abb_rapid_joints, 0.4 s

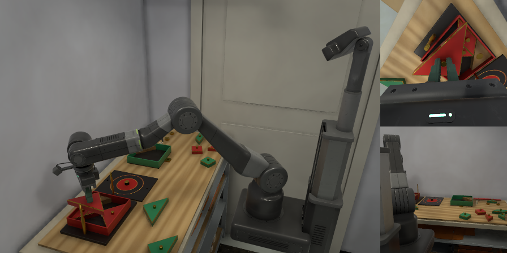R joints -33 57 42 0 81 -15, 670 313 159, 0 0 -100, 74 -67 0, 12. Torso joints 447. Base. Camera 19 1073 896, 29 -85 -43, -95 -32 0
MoveAbsJ [-32.6,56.6,41.9,-0.1,81.5,-15.5], vmax, fine, tool0;
g_MoveTo 11.6;
Set_torso [446.9];
Set_base [0.0,0.0,0.0];

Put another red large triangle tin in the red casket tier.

MoveAbsJ [-32.2,59.8,44.5,0.1,75.3,-19.7], vmax, fine, tool0;
g_MoveTo 0.2;
Set_base [-0.2,0.2,0.0];
